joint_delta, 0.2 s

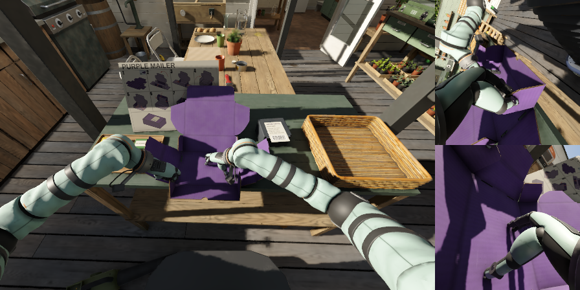R joints 43 26 -50 97 59 -71 28, 464 4 13, 3 2 -100, 60 80 3, 81, tips 12 -10 103, 18 88 104, 2 90 105. L joints 28 53 -31 121 97 -80 -21, 386 154 78, 19 0 -98, 1 100 0, 0, tips 15 -32 104, 18 -41 105, 3 -42 105. Torso joints 257. Base. Head 0 45. Camera 124 0 579, 63 0 -77, 0 -100 0

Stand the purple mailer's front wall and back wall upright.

R504492492474510500490500t502502500i500501500m501505501 L541483488432535488476500t504472485i497514493m502515490 T499 B500500500 E501500
